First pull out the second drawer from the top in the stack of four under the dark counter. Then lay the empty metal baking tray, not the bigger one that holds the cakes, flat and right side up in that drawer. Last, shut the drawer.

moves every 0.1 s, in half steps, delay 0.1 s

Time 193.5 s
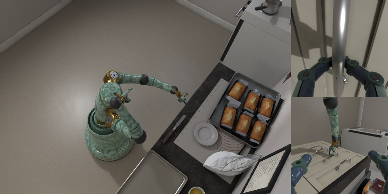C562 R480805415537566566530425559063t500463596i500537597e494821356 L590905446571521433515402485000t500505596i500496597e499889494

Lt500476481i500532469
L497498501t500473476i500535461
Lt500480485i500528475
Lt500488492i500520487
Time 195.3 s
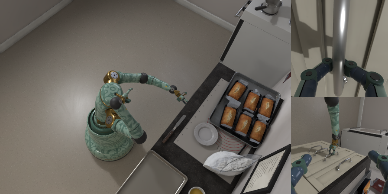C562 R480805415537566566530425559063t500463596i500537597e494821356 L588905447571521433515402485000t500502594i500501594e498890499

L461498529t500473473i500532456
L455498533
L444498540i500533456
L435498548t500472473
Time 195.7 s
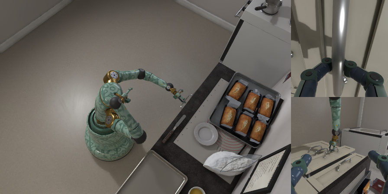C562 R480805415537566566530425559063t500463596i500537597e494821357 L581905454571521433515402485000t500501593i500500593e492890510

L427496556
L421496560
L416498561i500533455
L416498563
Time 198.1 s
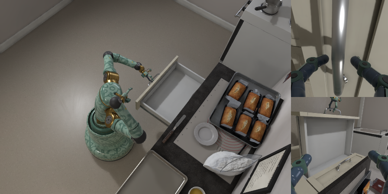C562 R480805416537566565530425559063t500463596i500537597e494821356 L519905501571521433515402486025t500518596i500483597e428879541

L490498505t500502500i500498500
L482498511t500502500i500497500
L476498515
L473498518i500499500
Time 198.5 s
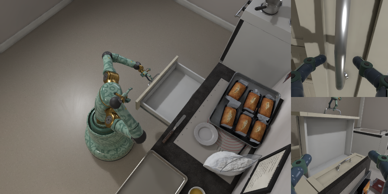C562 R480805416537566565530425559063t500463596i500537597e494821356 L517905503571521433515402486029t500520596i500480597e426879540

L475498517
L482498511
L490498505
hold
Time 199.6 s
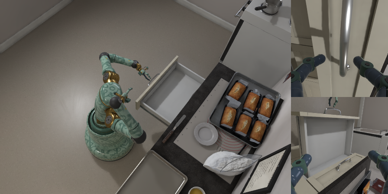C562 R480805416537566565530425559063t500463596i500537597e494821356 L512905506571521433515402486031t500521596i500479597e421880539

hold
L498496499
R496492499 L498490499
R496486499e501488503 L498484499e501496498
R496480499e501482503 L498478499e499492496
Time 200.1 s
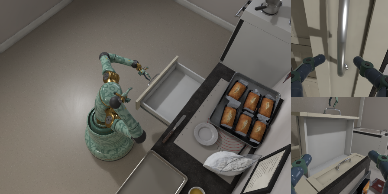C562 R479804416537566565530425559063t500463596i500537597e494821357 L512904506571521433515402486031t500521596i500479597e421879539

R496474499e500478500 L498472499e499484496
R497468497e497472501 L498468499e501478498
R497462497e497468501 L496460499e501472498
R496456499501500498500e495462503 L496454499e501468498
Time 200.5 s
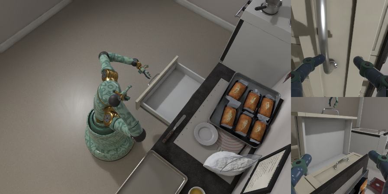C562 R479797415537566565530425559063t500463596i500537597e493816357 L512898506571521433515402485031t500521596i500479597e420876538

R496450499e495458503 L498448499501500498500e500464500
R499448497e494458504 L498448499e502460501
R499452497e495460503 L498452499e502462501
R498458499e496464499 L498458499e502464501
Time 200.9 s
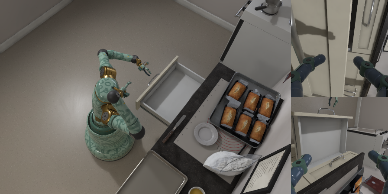C562 R479787415538565566529424559063t500463596i500537597e492806358 L512887506571521433514402485031t500521596i500479597e419868537

R498460499e496464499 L498460499e503466499
R499458497e496462499 L498456499e502462501
R499456497e496462499 L498454499e502460501
R496456499e494462498 L498456499e502462501
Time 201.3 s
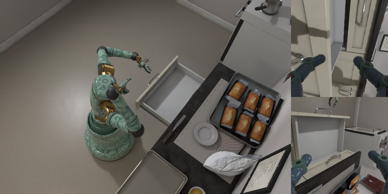C562 R479777415538565566529424559063t500463596i500537597e491798358 L512877506571520433514402485031t500521596i500479597e419860537

R496460499e496464499 L498458499e503466499
R499460497e496464499 L498458499e503464499
R499460497e496464499 L498458499e503462499
R498458499e496462501 L498456499e502462501
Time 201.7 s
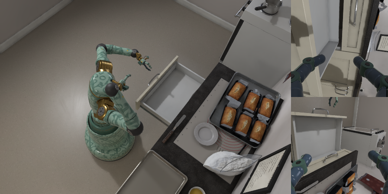C562 R479768415538566566529425559063t500463596i500537597e489789357 L512868506571521433514402485031t500521596i500479597e419852537

R498458499e496462501 L497458497e500464500
R499460497e497464501 L497458497e501464498
R499460497e498464499 L498460499e503464499
R498456499e496462501 L498456499e503462499
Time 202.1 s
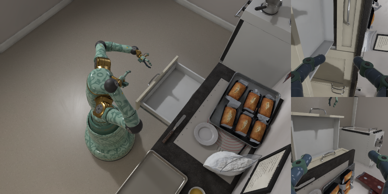C562 R479759415538565565529424559063t500463596i500537597e488781357 L512859506571521433514402485031t500521596i500479597e419844537

R498458499e496462501 L498456499e503462499
R496460499e498464499 L498460499e503464499
R497460497e496464499 L498460499e501464498
R499460497e498464499 L498460499e501464498
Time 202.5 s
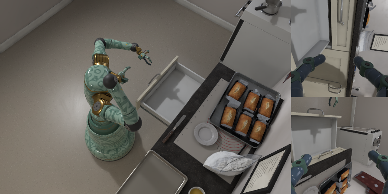C562 R479750415538565566529424559063t500463596i500537597e487772357 L512850506571520433514402485031t500521596i500479597e419835536

R499458497e497462501 L498458499e501462498
R498458499e498462499 L498456499e501462498
R498458499e496462499 L496456499e501462498
R499456497e497462501 L497456497e500462500
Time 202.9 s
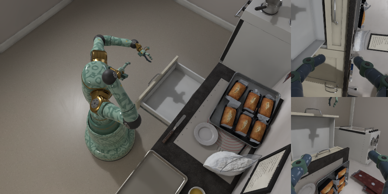C562 R479742415538565566529424559063t500463596i500537597e486763357 L512842506571521433514402485031t500521596i500479597e419827536

R499458497e497464501 L499458497e503464499
R498464499e498464499 L498462499e503466499
R496462499e498464499 L498460499e501464498
R497458497e497462501 L498458499e503462499
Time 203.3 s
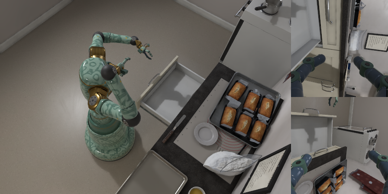C562 R479732416538566565529425559063t500463596i500537597e486755357 L512833506571521433514402485031t500521596i500479597e419819536

R499460497e497462501 L498458499e501464498
R499462497e500464500 L498460499e501466498
R499460497e499462502 L498460499e501464498
R498458499e497462501 L497458497e501462498
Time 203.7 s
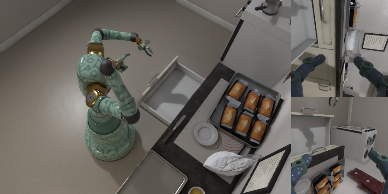C562 R479725415538565566529424559063t500463596i500537597e485747357 L512825506571521433514402485031t500521596i500479597e419811535

R498458499e497460501 L497458497e501462498
R499458497e499462502 L498458499e503464497
R497460497e499462502 L498458499e503464497
R498460499499500502500e500462500 L498460499499500502500e501464498
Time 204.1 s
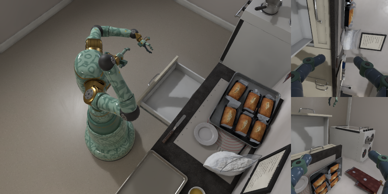C562 R479716415538565565529424559063t500463596i500537597e485738357 L512816506571521433514402485031t500521596i500479597e419802535

R498462499e500464500 L498462499e501466496
R499468497e501468496 L498468499e502470494
R497476497e501476496 L497474497e502476494
R497482497e502484501 L497480497e501484496
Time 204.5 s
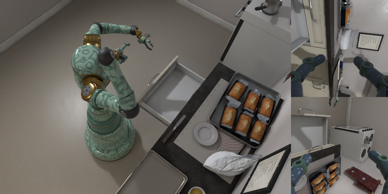C562 R480707416537566565530425559063t500463596i500537597e484730357 L512807506571521432515402486031t500521596i500479597e419795534

R499486497e501490503 L498486499e503490499
hold
hold
hold
hold
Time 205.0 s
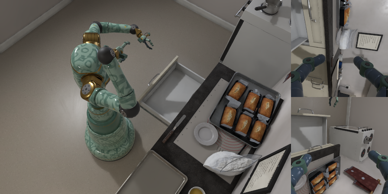C562 R480705415537566565530425559063t500463596i500537597e485727357 L512806506571521432515402486031t500521596i500479597e419792533

R496494499 L496494499
R496484499e501488503 L496484499e501492496
R496470499e501472503 L498468499e502480494
R496456499e501462504 L499454497e501468496
R497450497e500456506 L499448497e501462498
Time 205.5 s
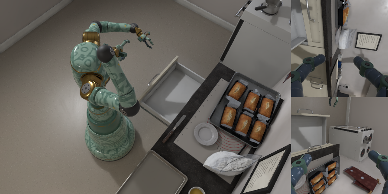C562 R480702416537566565530425559063t500463596i500537597e485724357 L512802506571521432515402485031t500521596i500479597e419790533

R497448497e500456506 L498448499e501460498
R497456497e499460502 L496454499e501462498
R496460499e500462500 L496458499e501464498
R498460499e500462500 L499460497e501464496
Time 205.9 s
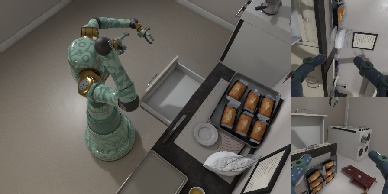C562 R479692415537566565530425559063t500463596i500537597e484714358 L512792506571521432515402486031t500521596i500479597e419781533

R499458497e501462503 L499458497e503462497
R499460497e502462501 L498460499e501464496
R496468499e503468497 L496468499e503470492
R496484499e503482497 L496482499e503484492
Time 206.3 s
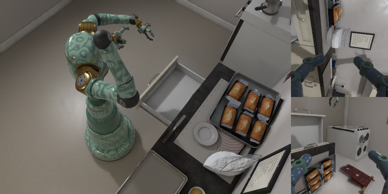C562 R480683415537566565530425559063t500463596i500537597e484705359 L512783506571521432515402486031t500521596i500479597e419773532

R499496497 Le501496496
hold
hold
hold
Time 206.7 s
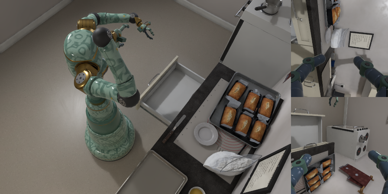C562 R480680416537566565530425559063t500463596i500537597e485703358 L512781506571521432515402486031t500521596i500479597e419771531

R497510489504496499500e496518480
R499526477509490497500e494540462
R501546458514484496500
R504562444518478496500
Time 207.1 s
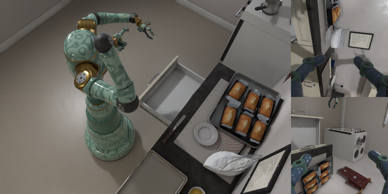C562 R480684413534562570526422557063t500463596i500537597e484707354 L512781506571521432515402486031t500521596i500479597e419771531

R506568443520476496500
R505566447518476496500 L499498497
R503564448518480496500
R504562451516482495500
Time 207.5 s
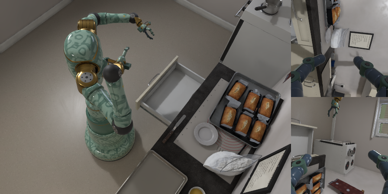C562 R481697402524551582515414549063t500463596i500537597e478731339 L512780506571521432515402485031t500521596i500479597e419771531

R503562453514486496500
R503568446511496497500
R502574437509510499500e471604524
R498574436504524501500e442590510
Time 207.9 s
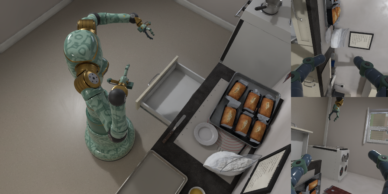C562 R483714389519540590508408539063t500463596i500537597e470755338 L513781506571521432515402486031t500521596i500479597e419771531

R496574435499532502500e420572499
R494572435497536503500e413564501
R496572435497538503500e411558508
R498572436497538503500e406552515
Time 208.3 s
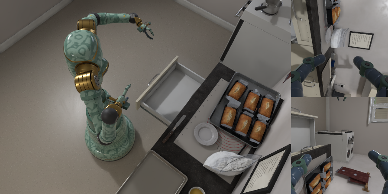C562 R483730375539540583519408536063t500463596i500537597e455773340 L512780506571521432515402486031t500521596i500479597e419771531

R498572438497536503500e403544520
R496570437497536503500e401534526
R496572437497538503500e399526530
R498572438497538501500e401516532
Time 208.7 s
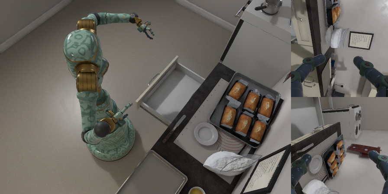C562 R483746361560543568530410531063t500463596i500537597e433783344 L512780506571521432515402485031t500521596i500479597e419771531

R498570436497536501500e415510535
R498570436497538503500e444516540
R498572436497538503500
R498572438497536501500 L498498499
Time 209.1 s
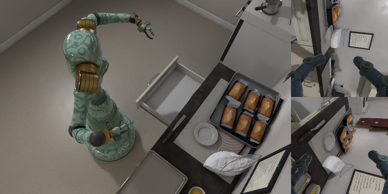C562 R483763346576545547539411522063t500463596i500537597e416786352 L512781506571521432515402486031t500521596i500479597e419771531

R499572439497536501500
R499572439499538504500
R498572438499538504500
R498572442499536504500
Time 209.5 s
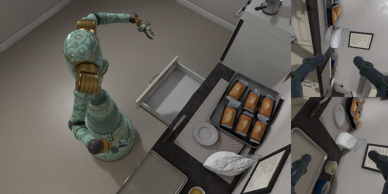C562 R483777334584547526545412513063t500463596i500537597e412791362 L512780506571521432515402486031t500521596i500479597e419771531

R499572447503536505500
R497570453504536508500
R496570454506536508500
R496570456508536509500
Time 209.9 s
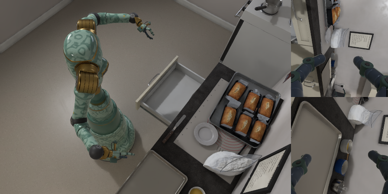C562 R483795320586551501551414497063t500463596i500537597e413794369 L512780506571521432515402486031t500521596i500479597e419771531

R497570457508536509500
R498570455506536508500e530512516
R497570457506536508500e533512515
R497568459506534508500e531510508
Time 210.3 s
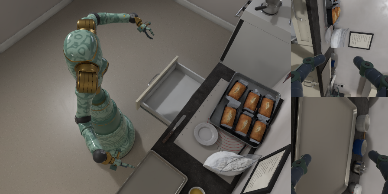C562 R483809311581556483553418480063t500463596i500537597e418797373 L512780506571521432515402486031t500521596i500479597e419771531

R498562461506532508500e531508502
R497546470504526506500e527504501
R497530478503516505500
R497516489501508503500
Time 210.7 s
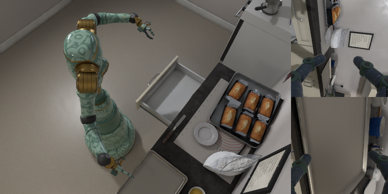C562 R483823303571562467551422463063t500463596i500537597e424799374 L512780506571521432515402486031t500521596i500479597e419771531

hold
hold
hold
hold
Re517504506
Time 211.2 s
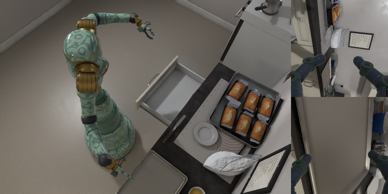C562 R483825302570563465551423462063t500463596i500537597e426799374 L512780506571521432515402486031t500521596i500479597e419771531

hold
hold
hold
R496508501
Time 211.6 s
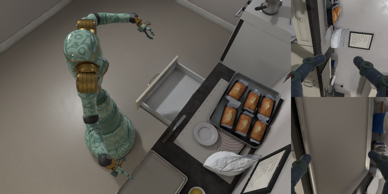C562 R483825302570563465551423462063t500463596i500537597e428799375 L512780506571521432515402486031t500521596i500479597e419771531

R497520501499502497500
R499536504
R499550504499500497500
R497556501499500497500e512502502
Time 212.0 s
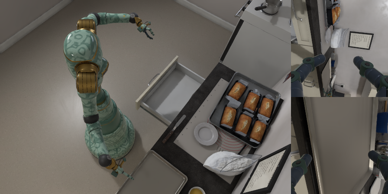C562 R483831303570562464550422462063t500463596i500537597e428799376 L512780506571521432515402486031t500521596i500479597e419771531

R496558499t500501500i500499500e515500499
R496556501
R493550502t500502500
R487536508t500511500i500485500
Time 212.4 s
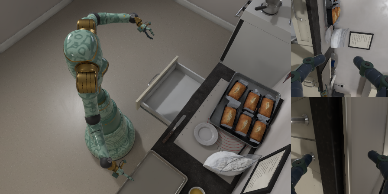C562 R482843303571561464549421463061t500464596i500536597e430799375 L512780506571521432515402486031t500521596i500479597e419771531

R478520514499500497500t500504500i500496500
R473508518t500511499i500482498
R469502523t500504500i500487499
R465498524498500499500t500504500i500484500
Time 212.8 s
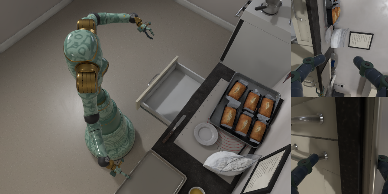C562 R478847306571560463548420464049t500473596i500533596e428800377 L512780506571521432515402486031t500521596i500479597e419771531

R465500524499500497500t500502500i500484499
R470500521497500495500t500510498i500477496
R477498518496500494500t500511497i500476495
R492496506491500489500t500511497i500474494
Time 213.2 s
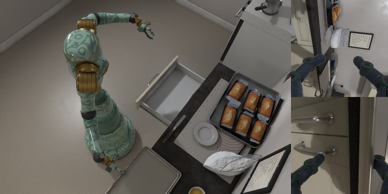C562 R472846311573557462546418465036t500480595i500528596e423800383 L512780506571521432515402486031t500521596i500479597e419771531

R504498495487500481500t500498502i500498501
R513498487483500475500t500492503i500498501
R516496484480500472500t500496502
R515494486478500472500t500504499i500491499
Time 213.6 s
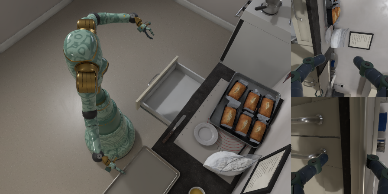C562 R473845310580541456533409475031t500481596i500523597e425800384 L512780506571521432515402486031t500521596i500479597e419771531

R511492491478500472500t500511498i500487497
R507492492478500472500t500499500i500498500
R504494493481500475500
R504496493485500480500
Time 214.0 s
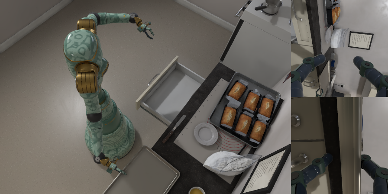C562 R476843308586518452514402489015t500487595i500514595e432800380 L512780506571521432515402486031t500521596i500479597e419771531

R504496495489500488500
hold
hold
hold
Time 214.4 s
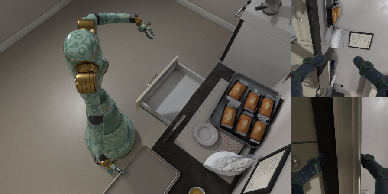C562 R477842307587505451504400497026t500481596i500518597e435800376 L512780506571521432515402486031t500521596i500479597e419771531

Rt500504500i500495500
hold
Rt500504500
Rt500504500i500495500
Rt500504500i500495500
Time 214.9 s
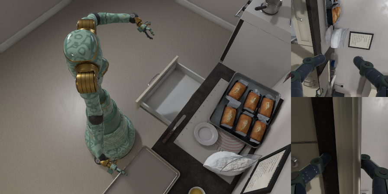C562 R477842307587506451505400497018t500485596i500514597e435800376 L512780506571521432515402486031t500521596i500479597e419771531

Rt500504500i500495500
Rt500504500i500495500
Rt500504500i500495500
Rt500504500i500495500
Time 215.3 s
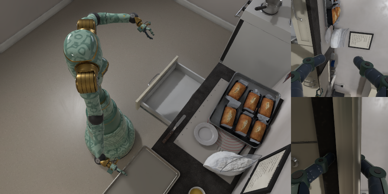C562 R477842307587506451505400497007t500490596i500508597e435800376 L512780506571521432515402486031t500521596i500479597e419771531

Rt500504501i500499500
Rt500504500
Rt500505500i500500499
Rt500507496i500486493
Rt500520486i500468476
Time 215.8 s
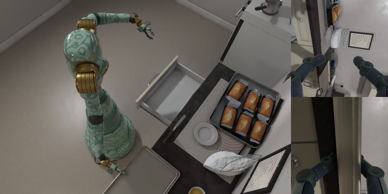C562 R477843307587506451505400497002t500495597i500508597e435800376 L512780506571521432515402486031t500521596i500479597e419771531

Rt500528472i500462455
Rt500529470i500463451
hold
R496494499i500463452
R498486499503500503500
R501472498506500506500i500464453
R504456495509500511500
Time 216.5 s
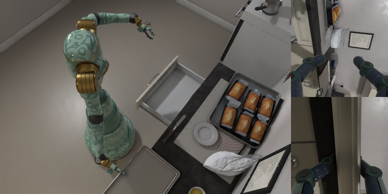C562 R477841307587507451506400496000t500497595i500505595e434800378 L512780506571521432515402485031t500521596i500479597e419771531

R506446494510500514500
R506438494512500515500
R509434492513500517500
R509434492513500517500
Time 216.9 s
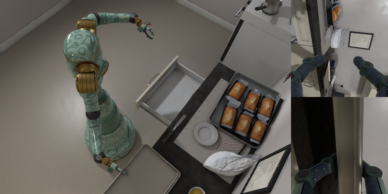C562 R478831306586520452516402488000t500496595i500504595e428801384 L512780506571521432515402486031t500521596i500479597e419771531

R510436489515500518500e477496486
R515436486517500518500
R520436484518500521500
R523436480518500523500
